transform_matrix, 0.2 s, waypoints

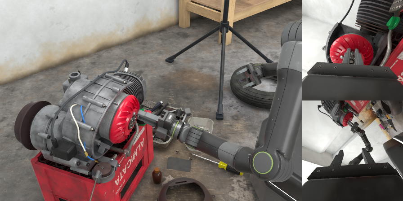R 456 -37 315, -21 95 23, -67 3 -74, 58. L 436 550 409, 85 48 20, 27 -8 -96, 13. Camera -332 1044 1117, 67 -47 -58, -60 -80 -4
right matrix: 0.707 -0.674 -0.214 0.456 0.313 0.027 0.949 -0.037 -0.634 -0.738 0.230 0.315; gripper: 0.058
left matrix: 0.448 0.270 0.852 0.436 -0.872 -0.076 0.483 0.550 0.196 -0.960 0.201 0.409; gripper: 0.013

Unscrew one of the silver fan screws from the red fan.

right matrix: 0.707 -0.674 -0.214 0.456 0.314 0.028 0.949 -0.036 -0.634 -0.738 0.231 0.315
left matrix: 0.278 0.447 0.850 0.434 -0.737 -0.469 0.487 0.550 0.616 -0.762 0.199 0.413; gripper: 0.008
